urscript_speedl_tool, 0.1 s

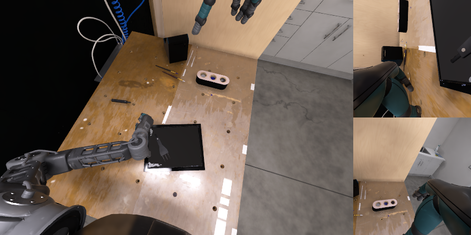R 92 199 311, -10 99 8, 83 4 55, 96, tips 15 -12 123, 21 106 124, 4 106 125, -13 107 122. L -192 677 244, -59 67 46, -61 0 -79, 21, tips 15 -22 124, 15 -72 125, 7 -44 74, -10 -41 66. Camera 757, 0 93 36, 100 0 0

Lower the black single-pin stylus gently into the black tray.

speedl(in_tool([0.000, 0.000, 0.000, 0.00, 0.00, 0.00]), a=5) # right
rq_move(0) # right
set_thumb([0.000, 0.000, 0.000]) # right
set_index([0.000, 0.000, 0.000]) # right
set_middle([0.000, 0.000, 0.000]) # right
set_ring([0.000, 0.000, 0.000]) # right
speedl(in_tool([-0.146, -0.057, 0.164, -0.40, -0.06, -0.43]), a=5) # left
rq_move(199) # left
set_thumb([0.000, 0.000, 0.000]) # left
set_index([0.000, 0.000, 0.000]) # left
set_middle([0.000, 0.000, 0.000]) # left
set_ring([0.000, 0.000, 0.000]) # left
